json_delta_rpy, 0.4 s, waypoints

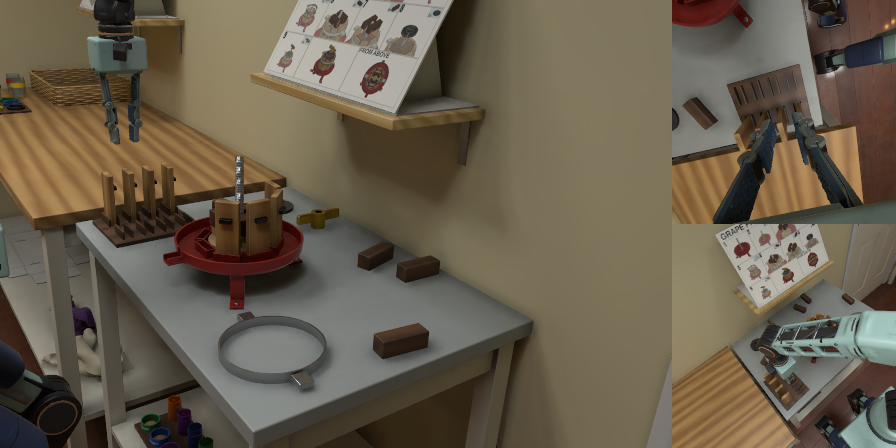R 363 193 217, 1 -1 -100, -100 -7 -1, 26. Base. Camera 19 -1106 550, 51 77 -37, 84 -54 5

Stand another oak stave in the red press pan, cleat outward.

{"arm": {"position": {"x": -29.1, "y": 43.3, "z": -47.1}, "rotation": {"roll": 0.3, "pitch": 0.2, "yaw": 0.2}}, "base": {"forward": -0.1, "left": -0.1, "turn_left": 0.0}}
